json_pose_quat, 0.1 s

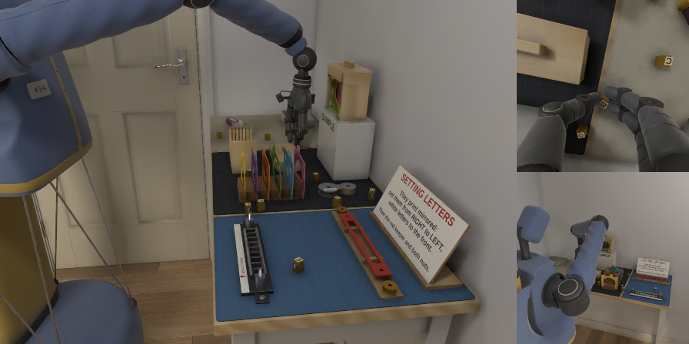R 833 265 37, -7 0 -100, -33 94 2, 6, tips 0 -15 175, 15 10 176, -15 17 178. Base. Camera 792 -1012 481, -6 91 -41, 100 7 0
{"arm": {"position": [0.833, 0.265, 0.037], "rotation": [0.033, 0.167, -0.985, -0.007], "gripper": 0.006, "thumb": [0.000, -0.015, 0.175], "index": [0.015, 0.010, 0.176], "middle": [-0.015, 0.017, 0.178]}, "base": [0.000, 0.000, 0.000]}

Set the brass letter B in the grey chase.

{"arm": {"position": [0.832, 0.255, 0.069], "rotation": [0.033, 0.154, -0.987, -0.007], "gripper": 0.000, "thumb": [0.000, -0.008, 0.173], "middle": [-0.015, 0.008, 0.175]}}
